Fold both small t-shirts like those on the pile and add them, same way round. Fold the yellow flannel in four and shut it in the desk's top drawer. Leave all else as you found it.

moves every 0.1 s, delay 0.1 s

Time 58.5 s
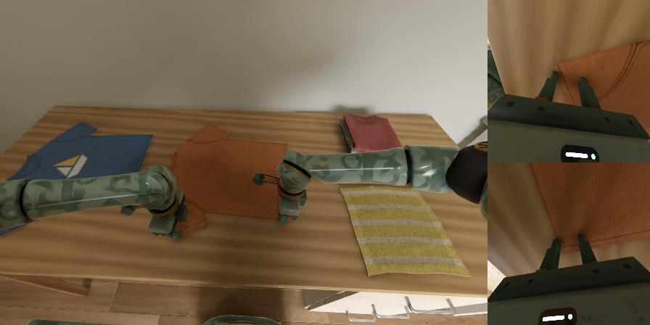C550 R533645321500600500511500599034e595560296 L457645309500600500510500599040e392570282 E503550

hold
R500502499499500500493
L500502500500500500493
R500502499499500500493
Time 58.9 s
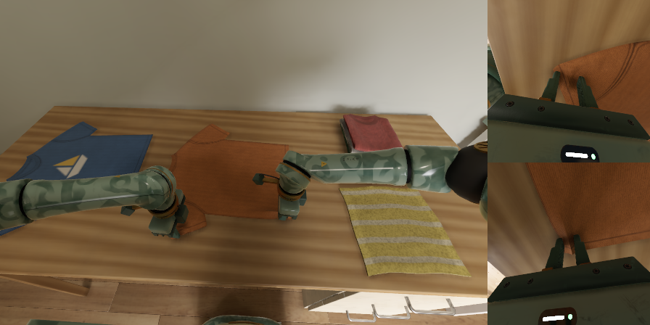C550 R533645321500600501511499599020e595560296 L457645309500600500510500599027e392570282 E503550

L500502500500500500493
R500502498500500500495
L500502499500500500493
R500502499499500500497
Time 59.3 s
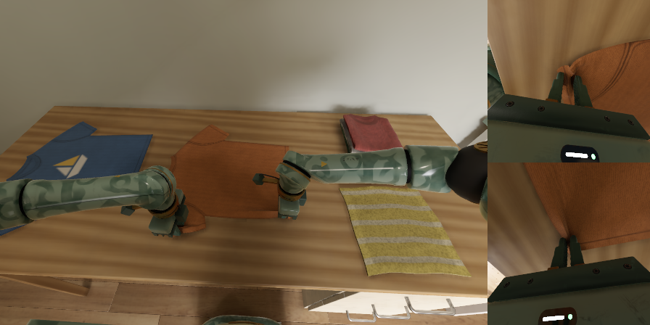C550 R533645321500600501511499599007e595560296 L457645309500600500510500599014e392570281 E503550

L499503500500500500495
hold
L500502500499500500497
R500502499500500500497
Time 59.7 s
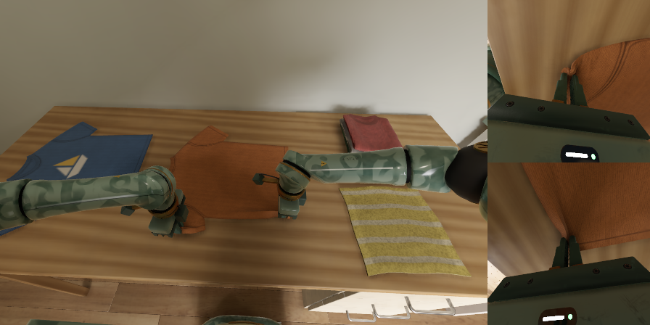C550 R533645321500600500511500599004e595560296 L457645309500600500510500599004e392570281 E503550

L500503500500500500497
hold
R500502499499500500504
L499502499500500500504
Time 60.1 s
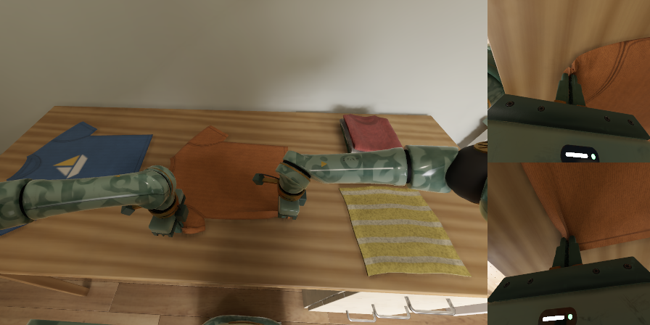C550 R533645321500600501511500599004e595560296 L457645309500600500510500599004e392570282 E503550

R500501499
hold
hold
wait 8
R500494493 L499494493
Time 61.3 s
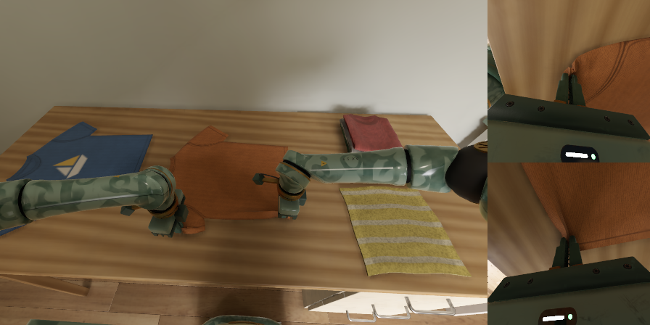C550 R533645321500600500511500599004e595560296 L457645309500600500510500599004e392570281 E503550

R499489486 L498488487
R498490483 L497488483
R498494481 L498492480
R498496480 L498495479
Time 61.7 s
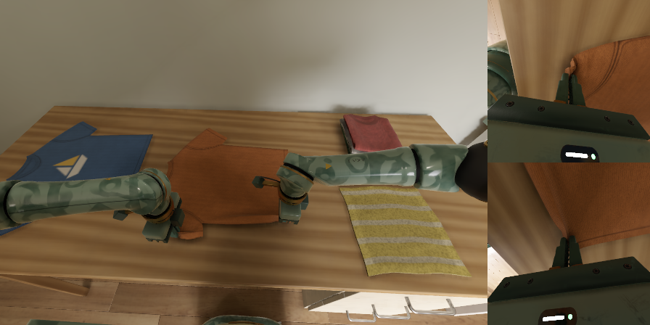C550 R532641315500600500511500599004e597558296 L456641303500600501510499599004e390568280 E503550

R498497478 L498496478
R498498476 L497497476
R497498475 L497498475
R497499473 L497498473
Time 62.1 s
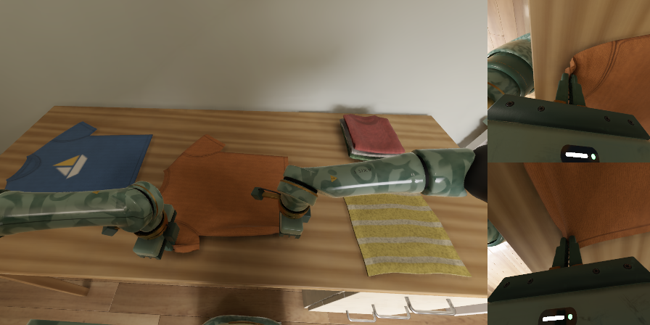C550 R531640306500600500511500599004e599558295 L456639294500600501510499599004e387567276 E503550

R498499474 L497499474
R499500483 L499499483
L500500494499500501500
L500500499
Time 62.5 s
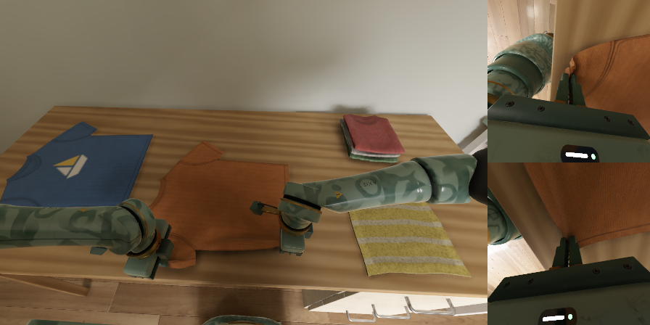C550 R531640297500600500511500599004e599560294 L455639285500600501510499599004e384568273 E503550

hold
hold
hold
R500499500
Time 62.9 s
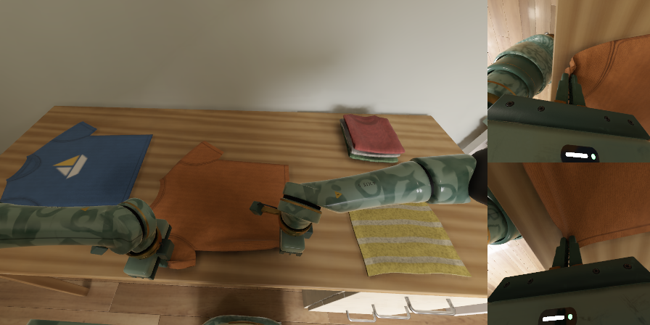C550 R531640297500600500511500599004e599560294 L455639285500600500510500599004e385568273 E503550

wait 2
R500498502498500500500 L501489507498500500500
R500497504495500500500 L502478514495500500500
R501496506493500500500 L502474519494500500500
R501495506493500500500 L502477519494500500500
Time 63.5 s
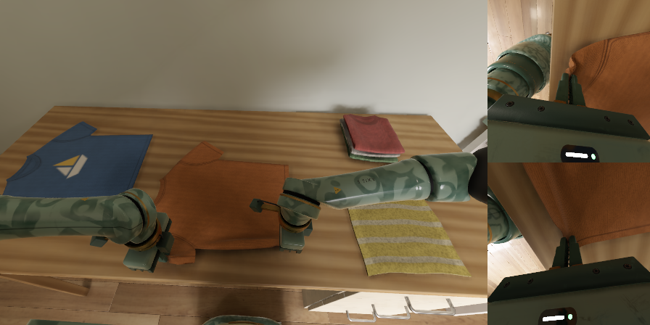C550 R531639298500600496511504599004e599559294 L455634288500600497510503599004e385565276 E503550

R501493507494500500500 L502477520495501500500
R501493508494500501500 L502478522495500501500
R501493508494500501500 L502480523495500501500
R501492508494500500500 L503481525496500500500
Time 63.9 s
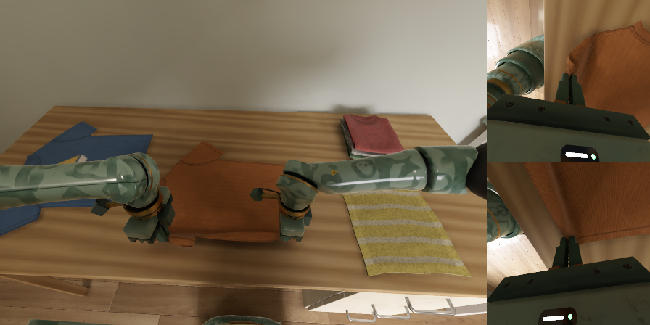C550 R531637301499599486511514598004e599557295 L456624297499599488511512599004e387559281 E503550

R500492508495500500500 L503484526496500500500
R500493509495500500500 L503486527496500500500
R501496509494500500500 L503489529496500500500
R501497510494500500500 L503493530496500500500
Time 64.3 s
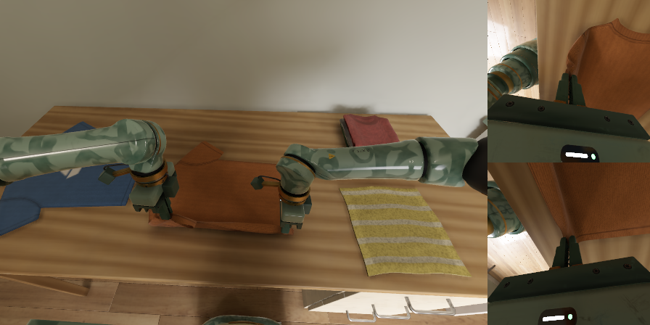C550 R531634305499598478511522597004e597555296 L457617308499598482511518598004e392555287 E503550

R501499510495500500500 L503500530496500501500
R501500510495500501500 L503505530496500501500
R501502509494500501500 L503510528496500500500
R501503509494500500500 L503512528496500500500
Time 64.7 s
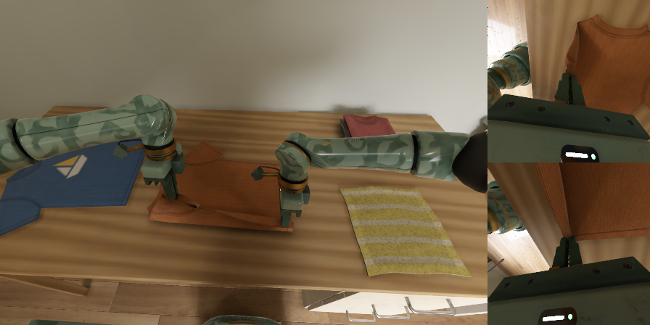C550 R532633309499595470511530595004e595555297 L458617321499597475511525596004e399554294 E503550

R501504509495500500500 L502515527496500500500
R501505509495500500500 L503517525496500500500
R501505507494500500500 L502520522497500501500
R501506506494500501500 L502522521497500501500
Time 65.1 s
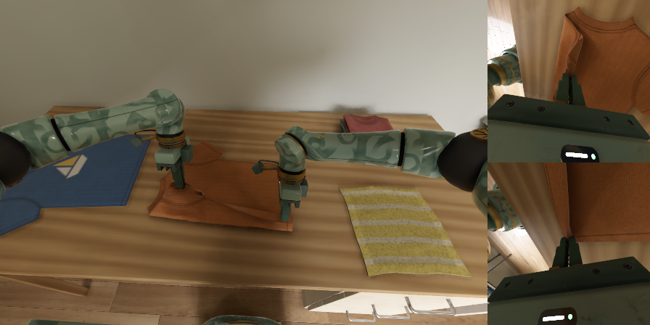C550 R532635314499593462511538592004e590556299 L459623332499594467511533594004e409558299 E503550

R501507506495500501500 L501524519496500501500
R500508505495500500500 L501526517496500501500
R500508505495500500500 L501528515497500500500
R500508504495500500500 L501528512498500500500
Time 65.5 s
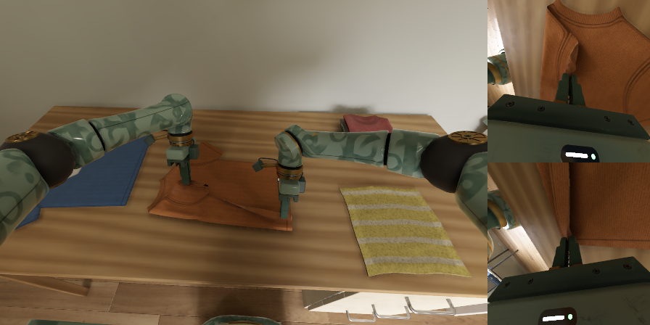C550 R532638316498589454511546588004e585559300 L460633341498592460510539591004e423563303 E503550

R501505502497500500500 L501518507499500501500
L500507502
hold
R499499499
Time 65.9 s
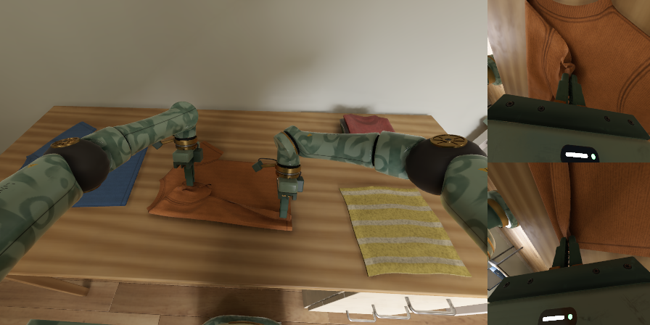C550 R532641317498587450511550586004e581561300 L460641344498591458510542590004e433567304 E503550

hold
hold
hold
hold
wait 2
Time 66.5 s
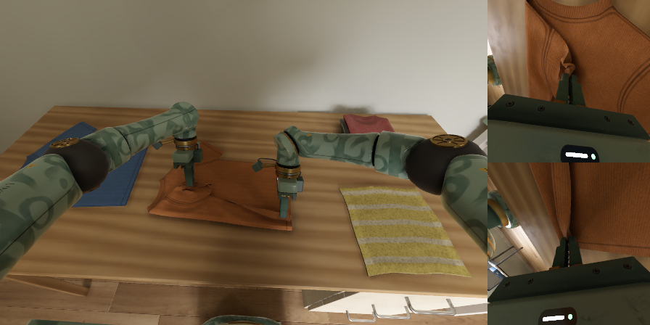C550 R532641317498587450511550586004e581561300 L460641344498591458510542590004e433567304 E503550

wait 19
R500499499500500500530 L500499499500500500530
R500498500501500500500
R500497500502500500500 L500498498501500500500
R500497500503500500500 L500497498502500500500
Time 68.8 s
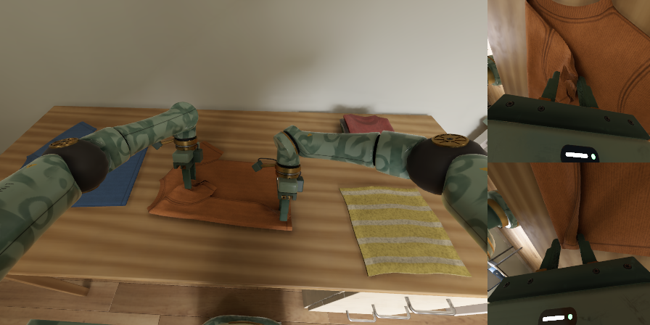C550 R532640317498587451511549587034e582560300 L460641343498591458510542590034e432567304 E503550

R500497500503500500500 L500497499503500500500
R501497500503500500500 L500497499503500499500
R500497500503500500500 L500497498502500499500
R500498500
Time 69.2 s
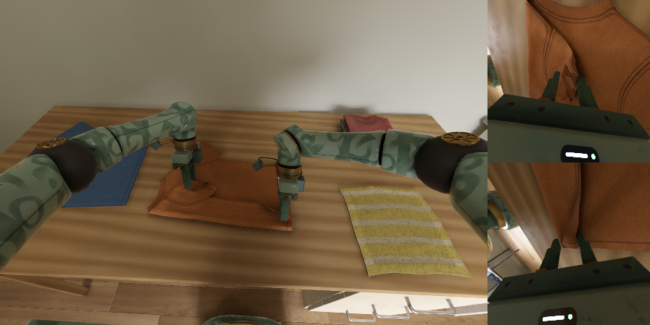C550 R532639318498589455511545589034e584559300 L460639343499593462510538592034e428567303 E503550

hold
hold
hold
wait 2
R501500510506500499500 L501499511505500500500
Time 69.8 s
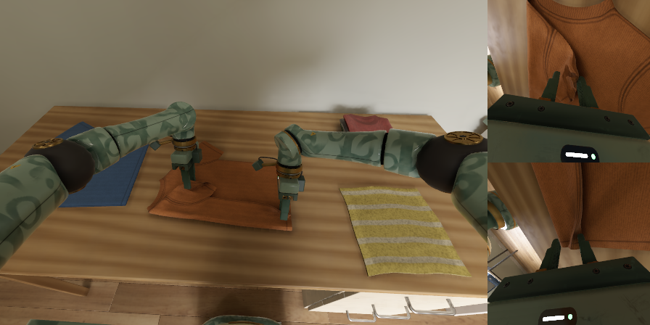C550 R532639318498590456511544589034e585559300 L460639343499593462510538592034e427567303 E503550

R502501520512500499500 L502499521511500500500
R502500523515500500500 L503498524513500499500
R502499521515500500500 L502498522513500499500
R502498519514500499500 L502496519511500500500
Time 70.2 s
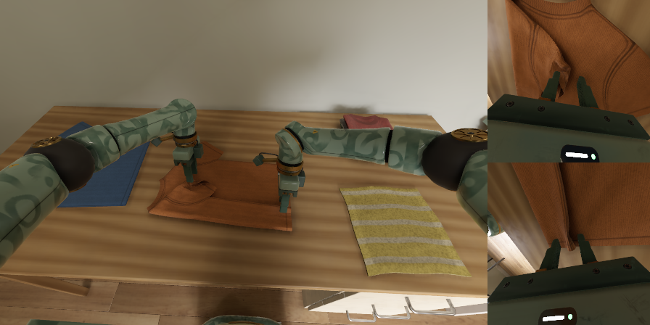C550 R533639326498596471511529595034e586557300 L461639351499597476510524596034e427566303 E503550

R502496518512500499500 L501494517510500500500
R502490517511500499500 L502489515510500499500
R501484515511500500500 L501485513509500499500
R501479513510500500500 L502480510509500499500
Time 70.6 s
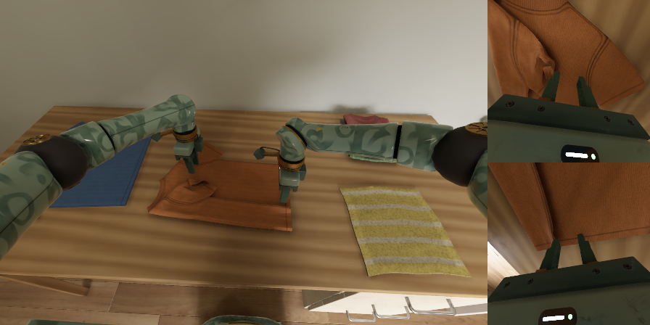C550 R534636333500599489511511599034e588555300 L462636358500600491511509599034e425565303 E503550

R502478511510500499500 L501479508508500500500
R501485507 L501486505505500500500
R500494502502500500500 L500495501
hold
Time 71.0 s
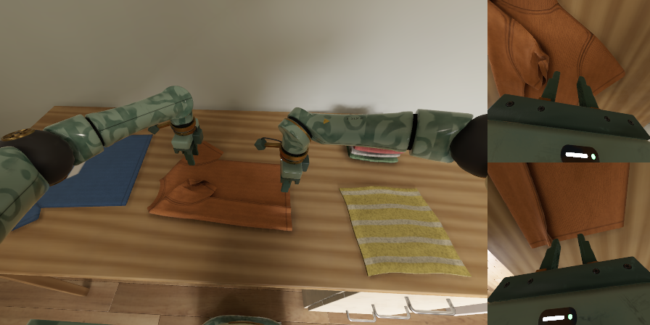C550 R534629338500600500511500599034e592549300 L462629362500600500510500599034e421561303 E503550

hold
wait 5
L500499499
Re502504500
R500499500
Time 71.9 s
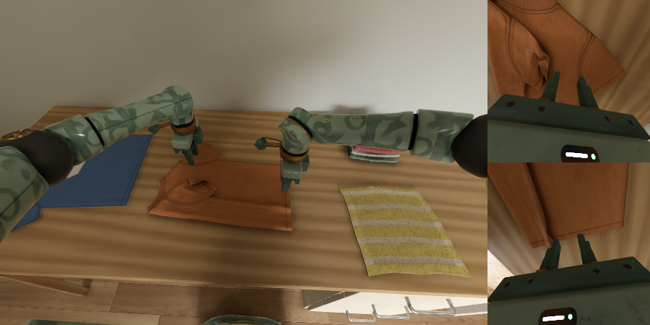C550 R534629337500600500511500599034e592549300 L462629362500600500511500599034e420561303 E503550

Re503504501 L500499500e496500503
R500498500e503503502 Le495501503
Re504505503 L500499499e494506503
Re504505503 Le493507503
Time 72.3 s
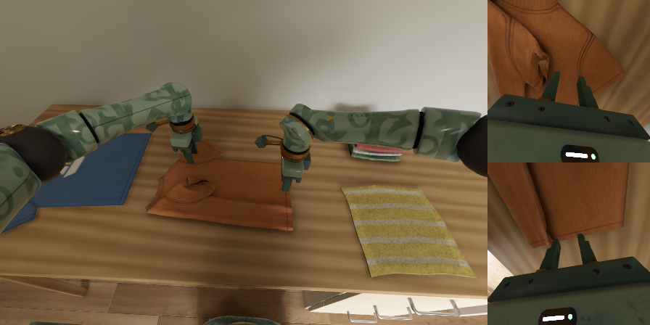C550 R534626336500600500511500599034e593548299 L462626361500600500511500599034e419559303 E503550

R500499499e505506504 Le493508504
Re505506504 L500498499e492508505
Re505508505 Le492509505
Re505509505 Le492510506
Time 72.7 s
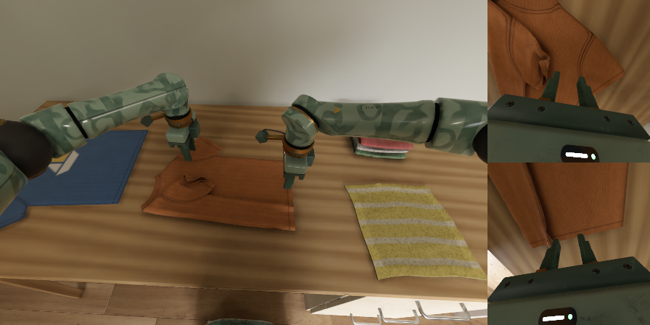C550 R534618334500600500511500599034e595543298 L462618358500600500511500599034e416555302 E503550

Re505509505 Le492510506
R500499499e505509505 Le493510506
Re505509505 L500499499e493510506
Re504509506 Le494510506
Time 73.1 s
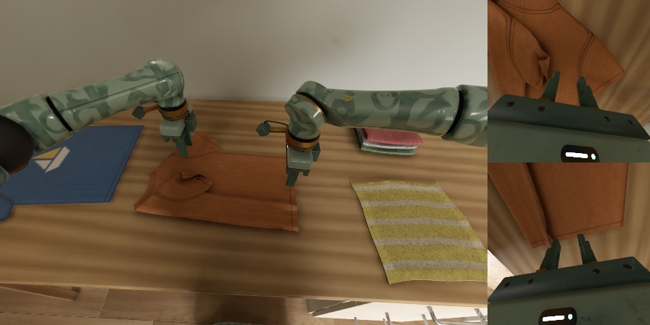C550 R534609330500600500511500599034e597538296 L462609354500600500511500599034e412550300 E503550

Re504509506 L500500499e494510506
Re504510506 Le494509506
Re504510506 Le495509507
Re504510506 Le495510507
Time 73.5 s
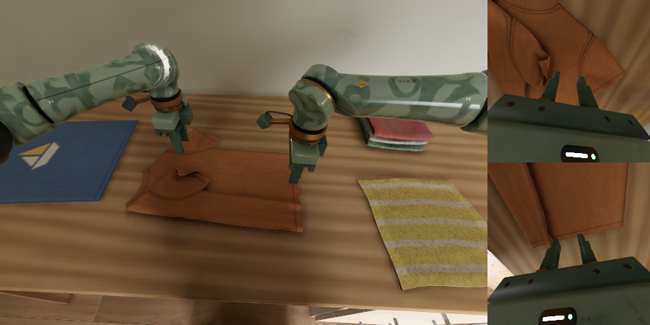C550 R534600325500600500511500599034e599533294 L462600350500600501511499599034e409546298 E503550

Re503511506 L500500499e495510507
R500500499e503510506 Le496509507
Re503510506 Le496509507
Re503510506 L500500499499500500500e496509507
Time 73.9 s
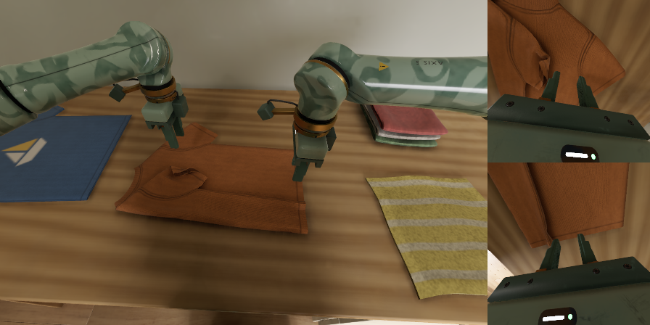C550 R533590321500600500511500599034e601528292 L461590345500600501511499599034e406540297 E503550

R500500500e502509505 Le497508506
R500500500e501507504 Le498506504
R500500499e501505503 Le499504503
Re500505503 L500501499e499504503
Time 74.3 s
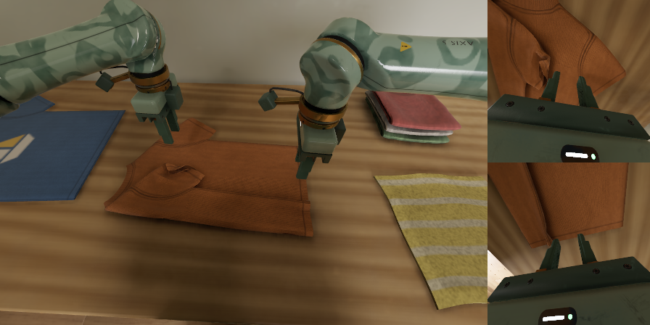C550 R533583317500600500511500599034e602525290 L461583341500600500511500599034e405536295 E503550

Le499503502
R500501500
hold
hold
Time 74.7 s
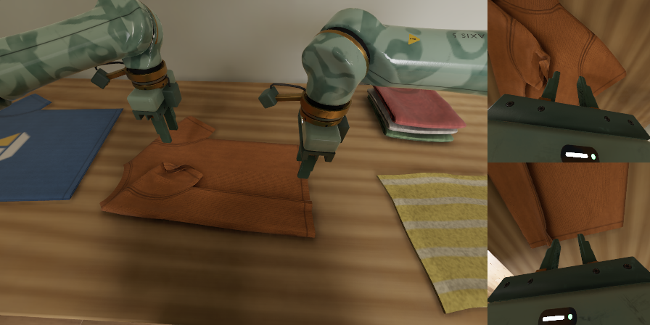C550 R533581316500600500511500599034e602524290 L461581340500600500511500599034e404535295 E503550

hold
hold
hold
R502501517500500500497 L504501519500507500497
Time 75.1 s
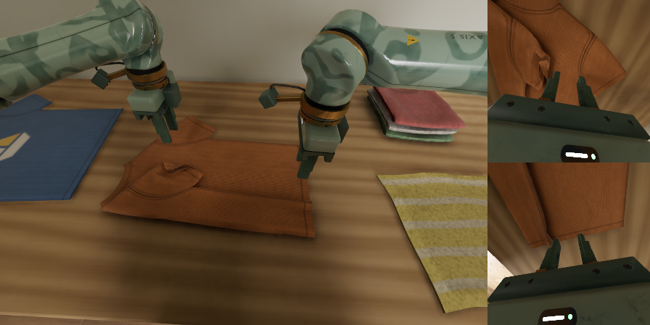C550 R533581316500600500511500599034e602524290 L461581340500600500511500599034e404535295 E503550

R504503534500499500500 L507502539501514500500
R505505541 L508504546501516500500
R505506537 L507505541501517500500
R504506531 L506505535502517500500
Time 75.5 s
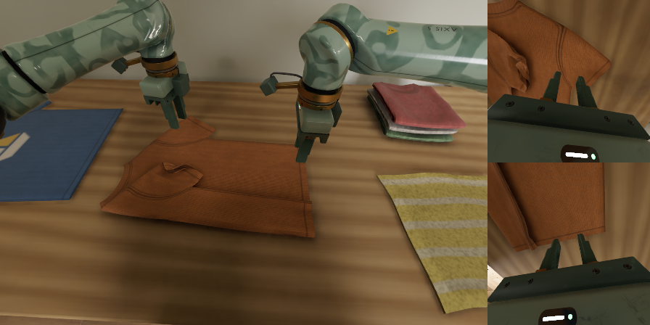C550 R535583329500600499511501599034e598524291 L463583354500600499529501596031e414538299 E503550

R503507527501499500500 L505507530502516500500
R502508521 L504508525501515500500
R502509516 L503508520501514500500
R502510512 L502510515502510500500
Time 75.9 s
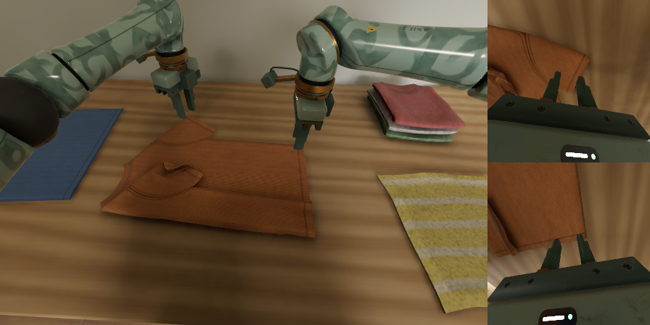C550 R536586339500600499510501600031e593526294 L465586365500600499548501588031e428540304 E503550

R501511510 L501512512502506500500
R500514507 L501513509501504500500
R500514504 L501513506501504500500
R500508502 L501509502
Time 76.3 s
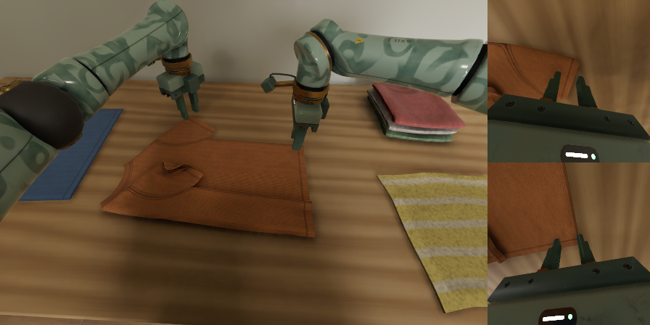C550 R536592344500600500510500600031e591529295 L466592371500600500558500581031e435542305 E503550

R500502500
hold
hold
R499503499 L500502499
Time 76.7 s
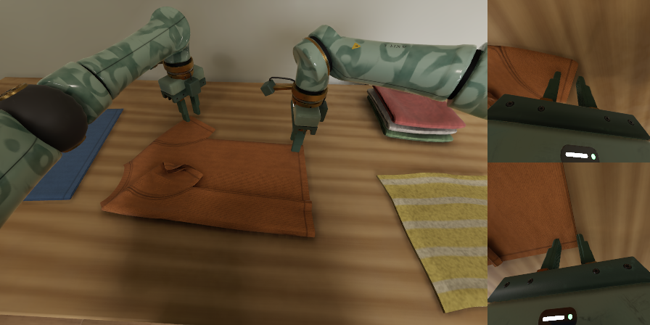C550 R536593344500600500510500600031e590530296 L466593372500600500559499581031e436544305 E503550

R499506499 L499505499
R498506498 L499507499
R498506498 L499506498
R498506498 L500506497
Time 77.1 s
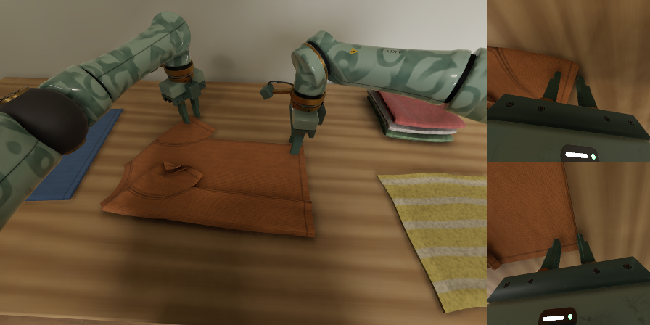C550 R536596344500600500510500600031e590532296 L466596371500600500559499581031e436545305 E503550

R499506499 L499506498
R499504499 L500504499
L500501499
hold
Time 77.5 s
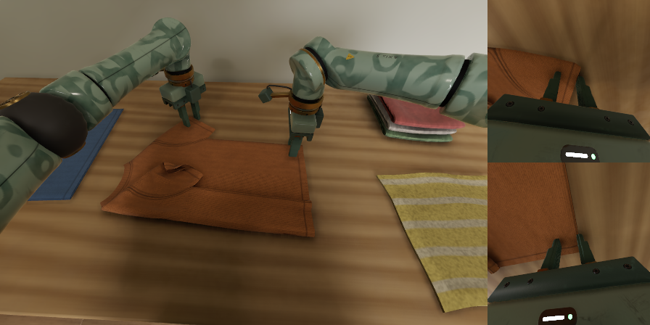C550 R535597344500600500510500600031e590533296 L465598371500600501559499581031e435546305 E503550

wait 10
R500502500500500500493 L500501500500500500493
hold
R500502500500500499493
L500501500500500500493
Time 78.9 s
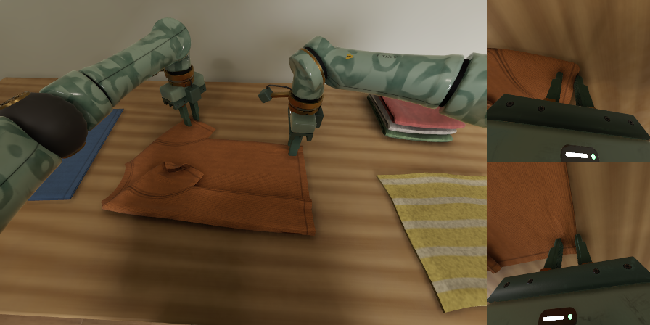C550 R535597344500600500509500600024e590533296 L465598371500600501559499581024e435546305 E503550

R501502500500500500493
L500501500500500500493
R501502500501500500496
L500501500500500500496
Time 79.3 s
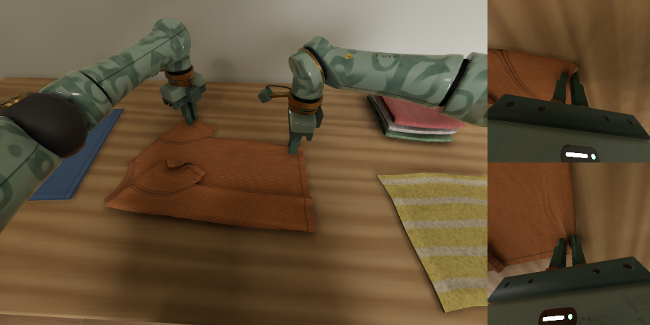C550 R535597344500600500509500600011e590533296 L465598371500600501559499581011e435546305 E503550

R501502500500500500497
L500501500500500500497
hold
hold
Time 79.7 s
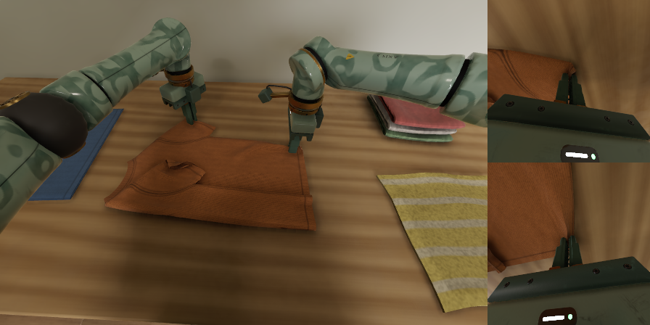C550 R535597344500600500509500600004e590533296 L465598371500600500559499580004e435546305 E503550

hold
R500502500500500500504
L500501500500500500504
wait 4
R501497498502500499500 L500488495501496500500
R500492497504500499500 L500476490502493500500
R500488495504500500500 L498470486502492500500
R500487494504500500500 L498471484502492499500
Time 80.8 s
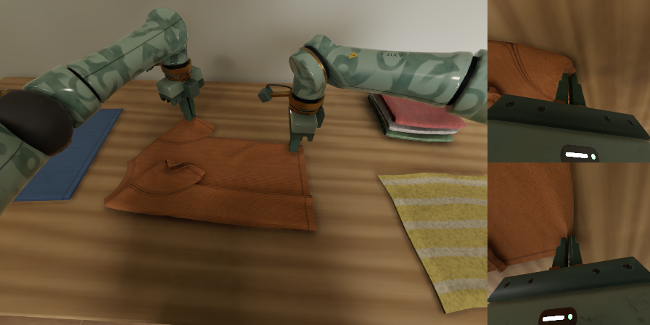C550 R535595343501600504509496600004e591532295 L465591368500600503554497584004e430545304 E503550

R500489494504500500500 L499474484502491499500
R499490494504500500500 L499476483502491499500
R500490493505500500500 L498477481502491500500
R500490492505500500500 L498478478502490499500
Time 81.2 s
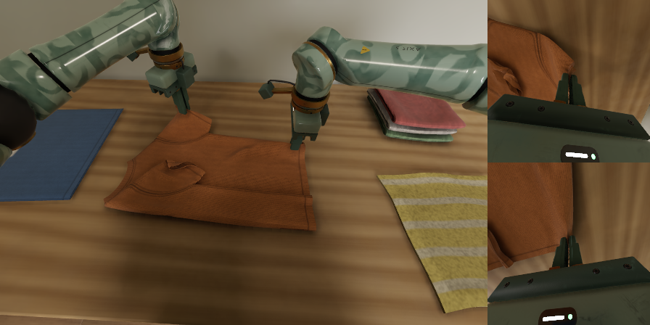C550 R535590340500599510509490599004e594529294 L465580362501600508543493590004e421540302 E503550

R499492492505500499500 L497480476502490499500
R499493491505500499500 L497481475502490499500
R499493490505500500500 L497483474502490499500
R499493490505500500500 L498484473503490498500
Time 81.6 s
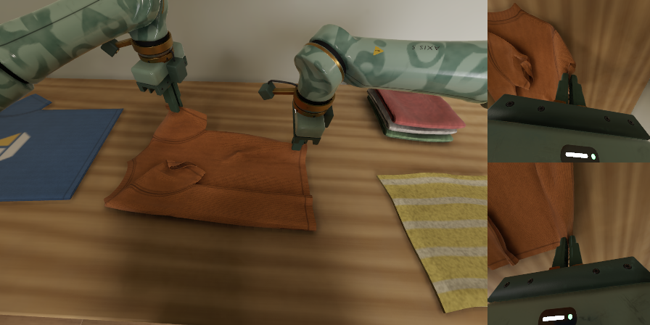C550 R535587337501598518509482598004e598527292 L464572352500599512529488595004e412535299 E503550

R499494490505500500500 L497486471503490498500
R499495489505500500500 L497489470502490498500
R499497489505500500500 L497495470502490498500
R499499489505500499500 L497500470502490498500
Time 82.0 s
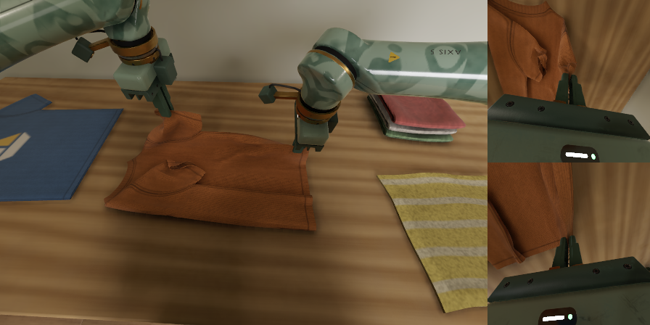C550 R534585333501597525509475596004e601525291 L463567341501598518515482597004e403530294 E503550

R499501489505500499500 L497504470503490498500
R499502489505500500500 L497508471503490498500
R499503489505500500500 L497511471502489498500
R499504490505501500500 L497512472502489498500
